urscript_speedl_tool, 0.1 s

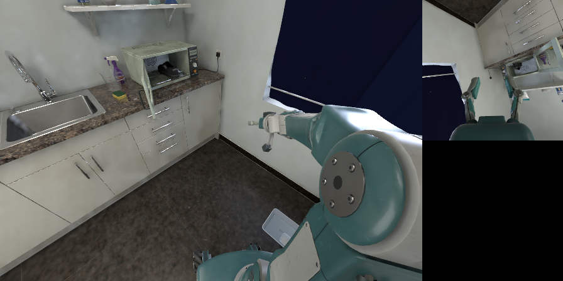R 190 393 527, -26 58 77, -96 -22 -16, 44. Base. Head -6 43. Camera 1489, 0 68 73, 100 0 0

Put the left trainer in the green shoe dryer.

speedl(in_tool([0.000, -0.006, -0.003, -0.01, 0.00, 0.02]), a=5)
rq_move(94)
set_base([-0.178, -0.073, -0.15])
set_head([0.00, 0.00])
